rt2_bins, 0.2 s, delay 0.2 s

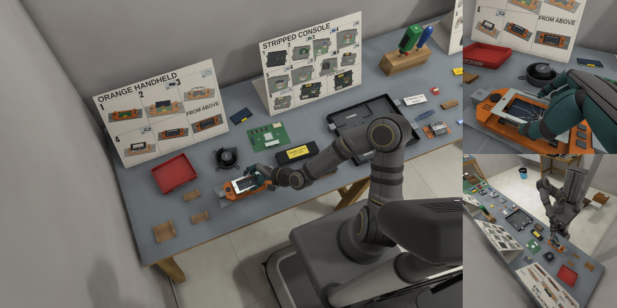R 396 233 47, 0 63 -78, 100 0 0, 30, tips 13 10 105, 13 69 106, 5 37 56. Base. Camera -50 472 1244, 42 -17 -89, -38 -92 -1

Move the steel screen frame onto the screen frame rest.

0 128 128 129 128 128 128 206 128 128 128 128 128 128 128 129 127 128 128 128
